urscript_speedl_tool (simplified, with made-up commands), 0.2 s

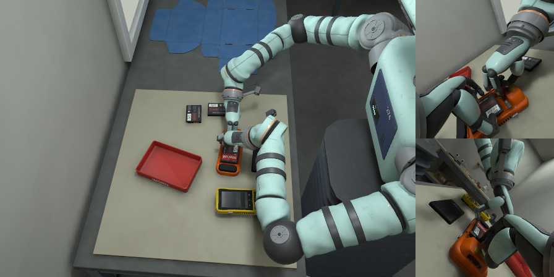R 51 939 673, -6 92 -38, -14 -38 -91, 0, tips 17 37 68, 15 40 105, 5 36 62. L 54 928 637, 4 96 29, 99 1 -16, 27, tips 13 -12 95, 13 -65 94, 5 -37 61. Base. Camera 981, -2 81 58, 100 3 0

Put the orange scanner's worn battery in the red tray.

right: speedl(in_tool([0.000, -0.006, 0.019, 0.00, 0.00, 0.00]), a=5)
right: rq_move(255)
right: set_thumb([0.000, 0.000, 0.000])
right: set_index([0.000, 0.000, 0.000])
right: set_middle([0.000, 0.000, 0.000])
left: speedl(in_tool([-0.002, -0.021, 0.009, -0.02, 0.05, 0.00]), a=5)
left: rq_move(143)
left: set_thumb([-0.003, 0.062, 0.000])
left: set_index([-0.008, -0.062, 0.005])
left: set_middle([0.000, 0.000, 0.019])
set_base([0.000, 0.000, 0.00])
